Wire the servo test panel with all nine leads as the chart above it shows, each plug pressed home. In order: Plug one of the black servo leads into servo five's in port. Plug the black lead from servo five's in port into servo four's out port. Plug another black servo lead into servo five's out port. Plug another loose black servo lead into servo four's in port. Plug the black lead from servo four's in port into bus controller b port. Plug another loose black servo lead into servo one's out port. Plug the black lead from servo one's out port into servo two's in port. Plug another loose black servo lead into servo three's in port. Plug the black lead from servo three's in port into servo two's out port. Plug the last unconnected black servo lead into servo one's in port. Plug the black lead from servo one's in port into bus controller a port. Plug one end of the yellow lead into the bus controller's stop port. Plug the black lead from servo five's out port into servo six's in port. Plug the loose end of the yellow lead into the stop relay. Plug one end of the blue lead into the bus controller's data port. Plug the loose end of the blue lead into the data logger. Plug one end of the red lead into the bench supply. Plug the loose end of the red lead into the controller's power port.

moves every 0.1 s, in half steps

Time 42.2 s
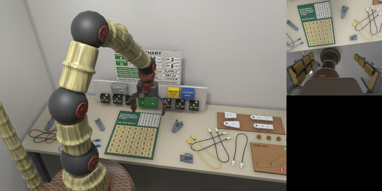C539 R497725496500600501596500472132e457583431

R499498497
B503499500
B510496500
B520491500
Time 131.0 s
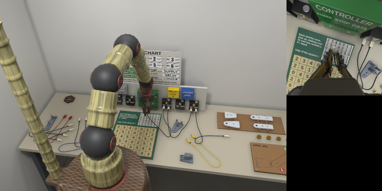C539 R493792572498598518599500512012e477637502

R530500530500538500500
R531504533503538499500
R526506533503532499500
R520510528501522498500
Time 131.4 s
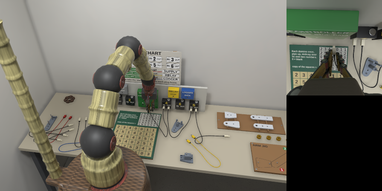C539 R499793579502598518599500486012e478641505

R512510521501512498500
R507508515
R503504507
hold
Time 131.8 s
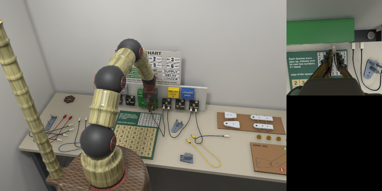C539 R501796583504598518598500480012e479645507

hold
hold
R502496501499498502500
R503496507
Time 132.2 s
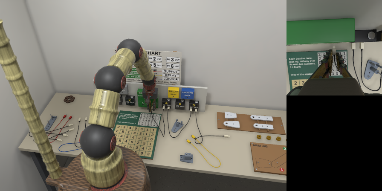C539 R501796583504598518598500480012e479645507

R505496511497498501500
R503498509
R504498512500500500500
R504496512
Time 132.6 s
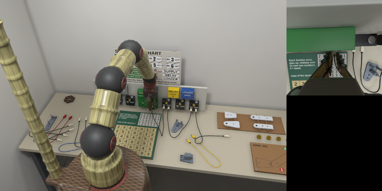C539 R501796586503599517598500481012e479647508

R504496515
R504496519
R505496518
hold
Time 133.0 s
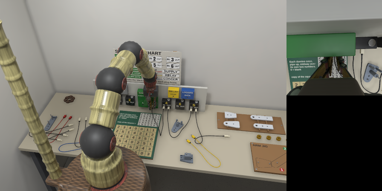C539 R501796587503599515598500482012e479649509

R503496507
R502496501
hold
hold
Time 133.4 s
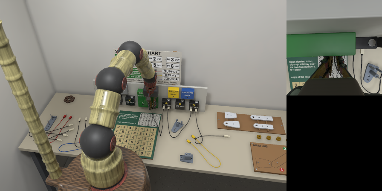C539 R501796587503599516598500482012e479649509

R502496501502500501515
R502496501503500499509
hold
hold
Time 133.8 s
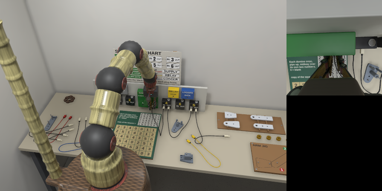C539 R501796587503599517598500482012e479648509

hold
hold
R499492494
R497472486
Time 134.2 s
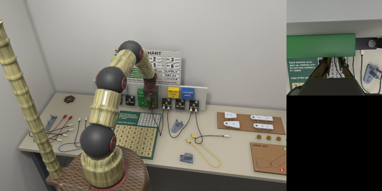C539 R502796588503598517598500482021e479648508

R489456480
R455460481
R415478486
R391492489497496501500
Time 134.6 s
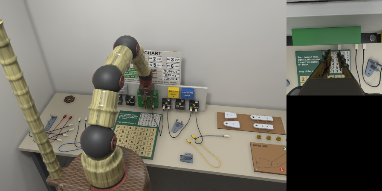C539 R493789585503598518598500482021e473640506

R390496490497494501500
R391498489500494500500
R393496487502494501500
R393496487502492501500
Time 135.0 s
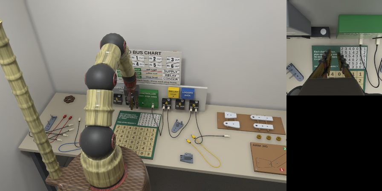C539 R469789583503598518599499486021e460637506

R393496487499492502500
R391498489499492502500
R393496490500492500500
R391496489502492501500
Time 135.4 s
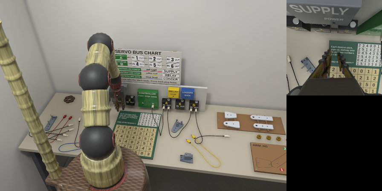C539 R446789581502598517600499491021e447636506

R391496489502492501500
R393496487501490503500
R393496487499490502500
R393496487499492502500
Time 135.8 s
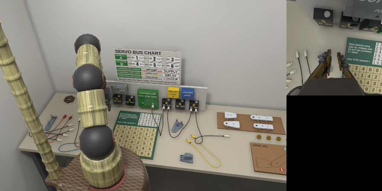C539 R423789579501598518600499498021e434636505

R391496489502492501500
R393496490502492501500
R394496488502492501500
R395502486499494502500
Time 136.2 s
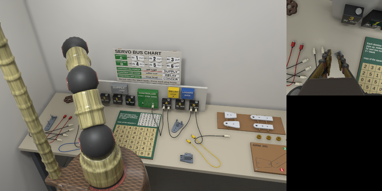C539 R401789577500598518600499503021e421638502

R399510489499494502500
R416520491
R438528491502498501500
R461526493502498501500
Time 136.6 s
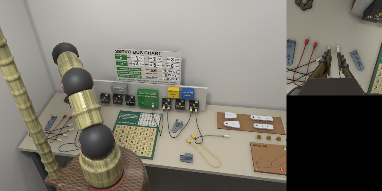C539 R382794576500598518600499506021e410644502

R476520496
R488514497
R492508497
R497502498
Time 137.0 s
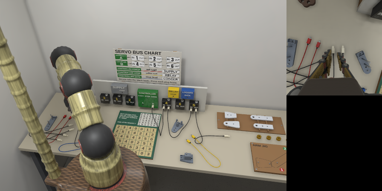C539 R379798576499598518600499507021e407648502

hold
hold
hold
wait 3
Re498504511
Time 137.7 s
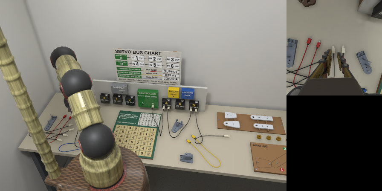C539 R378798575499598518600500507021e407648502

hold
hold
hold
R501514496
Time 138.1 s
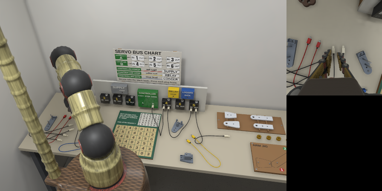C539 R378798575499598518600500507021e407648503

R499532494499500502500
R499540494
R498530499
R499518497502500501500
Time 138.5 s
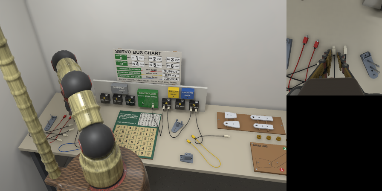C539 R378807575499598517600500507021e406654504

R501510496
hold
R502500497
hold
hold
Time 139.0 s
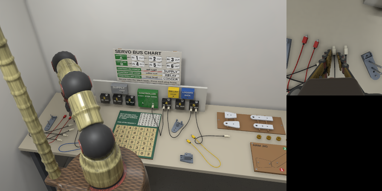C539 R378807575498598518600501507021e406655505

R502500497500500500479
hold
hold
hold
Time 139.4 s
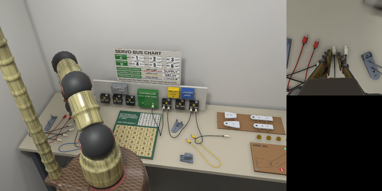C539 R378807575498598518600501507021e406655505

hold
hold
hold
hold
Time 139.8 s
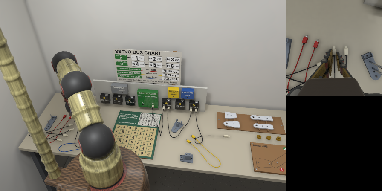C539 R378807575498598518600501507012e406655505

hold
hold
R503484495
R504460491
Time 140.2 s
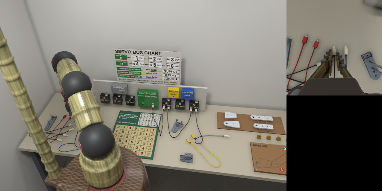C539 R378807575498598518600501507012e407654505

R506430485
R510410475500498500500
R513400467
R513392463498496499500
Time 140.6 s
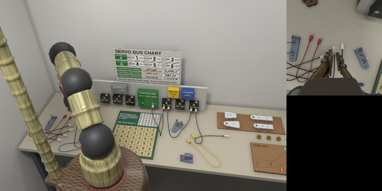C539 R380791571497598519600501508012e409639499

R513390460
R514388459498496499500
R516388460498496499500
R513386463498494499500
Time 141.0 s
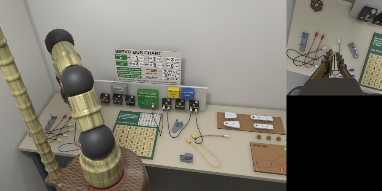C539 R382769563497598519599501511012e413619488

R513384467498494499500
R510382471498494499500
R510382475496496499500
R506382480496496499500
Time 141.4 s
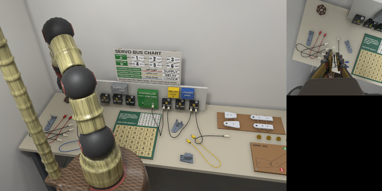C539 R384745556497598518599501515012e419603476

R506380485498494499500
R505380486498494499500
R503378488498494499500
R505378486498494499500
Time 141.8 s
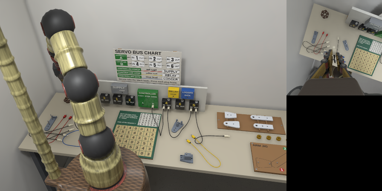C539 R385721554496598518598500519012e425592464

R503378488500494500500
R503378488500494500500
R503378488
R503378488498496499500
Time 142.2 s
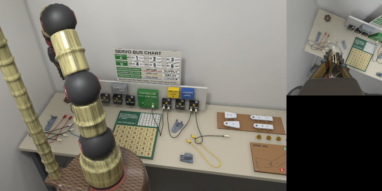C539 R385697551496598518597500522012e430584453

R505380486498494499500
R503380488498494499500
R511380488498494499500
R520386485500494500500
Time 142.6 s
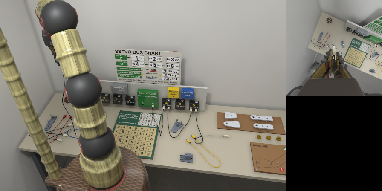C539 R386673549495598517596500526012e434579445

R540406484499494502500
R561432481
R575460483498496499500
R578484485
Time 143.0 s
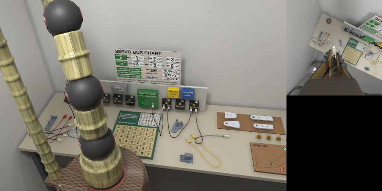C539 R397659546494598517595501530012e440575437

R577500487500496500500
R574508488
R572508487501498498500
R572510487499498497500
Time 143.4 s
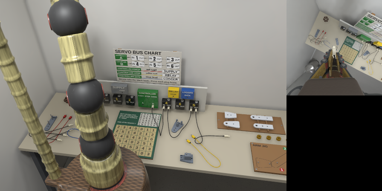C539 R413660544493598517595501532012e444574432

R572510487499496497500
R572510487
R572508487500498500500
R572508487500498500500
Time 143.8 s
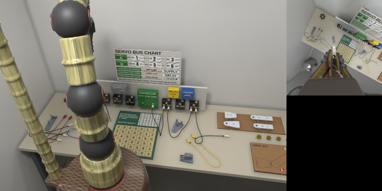C539 R427663542493598516594501534012e447574428

R572508487
R572510487499498497500
R572510487
R572510487501498498500
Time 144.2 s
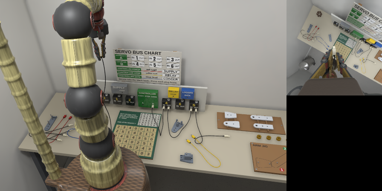C539 R442666540493598516593500535012e449573426

R572510487500498500500
R572508487
R572510487
R572510487
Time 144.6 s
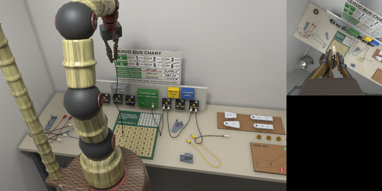C539 R457668537493598516593501536012e451574425

R572510487
R572510487
R571510485
R570510487
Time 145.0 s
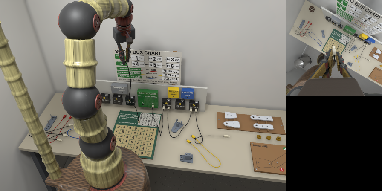C539 R472671535493598516593501536012e453574426

R561508489
R550506491
R534502492
R522500493
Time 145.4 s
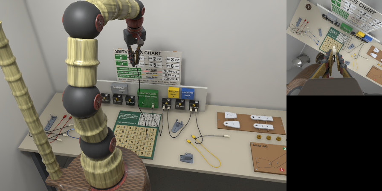C539 R483673534493598516593501536012e455574427

R513512495
R505536496
R499568502
R492592509
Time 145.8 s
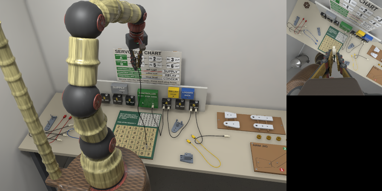C539 R484681534493598516593500536012e456575430

R490582510
R495540504
R499504497
hold
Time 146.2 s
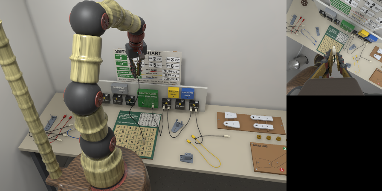C539 R483692536494599516593500536012e457577435

hold
hold
hold
R502500501
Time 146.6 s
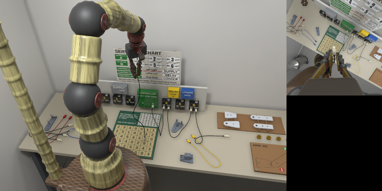C539 R483692535494598516593500536012e457577435

hold
hold
R502496497
hold
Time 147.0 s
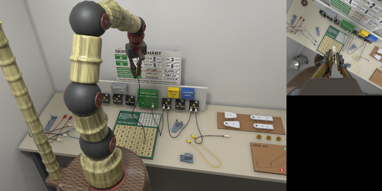C539 R483692536494598516593500536012e457577435

hold
R485534519
R467572541
R454588560
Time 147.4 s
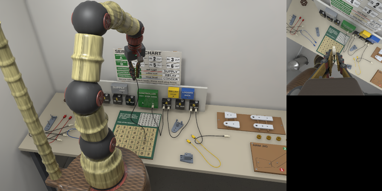C539 R480699540494599516593500536012e458579442

R450576570
R447568570503506499500
R448568566503512499500
R449572564504518501500
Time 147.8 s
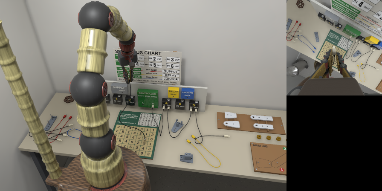C539 R471713553495599515594500534012e458586459

R453576565503522502500
R457582563503524502500
R460586562502526501500
R460588558503526499500
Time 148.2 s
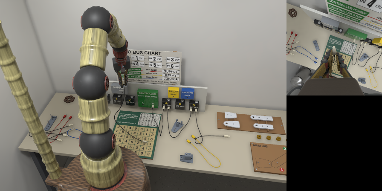C539 R460732569497599516599500516012e455597476

R462588556503526499500
R464590553504526501500
R465592551504526501500
R467596545503526499500
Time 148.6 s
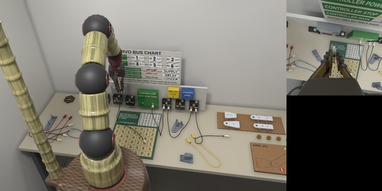C539 R452751581500599517600500498012e451611491

R468600539503524499500
R470602533503522499500
R475602526503518502500
R478596521503512502500
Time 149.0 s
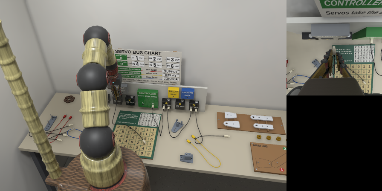C539 R446770588503599517599499484012e446628503

R483588518
R490576518
R494566515
R498550513
